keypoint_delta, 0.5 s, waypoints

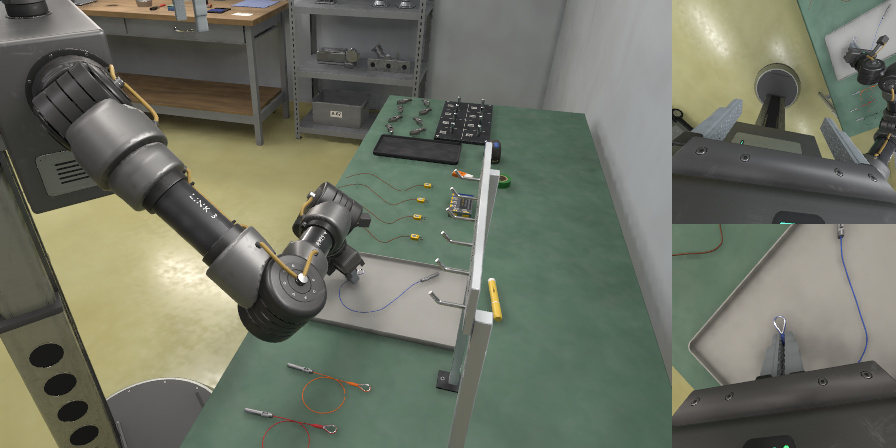R 33 713 860, 35 89 29, 64 1 -77, 5. L -279 205 1018, 0 100 0, 54 0 -84, 110. Camera 735, 0 55 83, 100 0 0

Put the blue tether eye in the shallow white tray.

R500500499488500515512501485
